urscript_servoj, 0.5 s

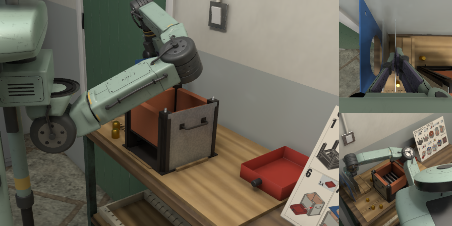R joints 4 115 -73 101 -87 96 74, 600 399 196, 40 16 -90, 42 -91 2, 1. Torso joints 605. Base. Camera 307 -939 600, 20 90 -39, 98 -21 4
servoj([0.0708, 2.0068, -1.2715, 1.7546, -1.5235, 1.6713, 1.2941])
rq_move(252)
set_torso([0.605])
set_base([0.000, 0.000, 0.0000])

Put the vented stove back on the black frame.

servoj([0.0610, 2.0492, -1.2340, 1.6898, -1.4869, 1.7061, 1.2517])
rq_move(255)
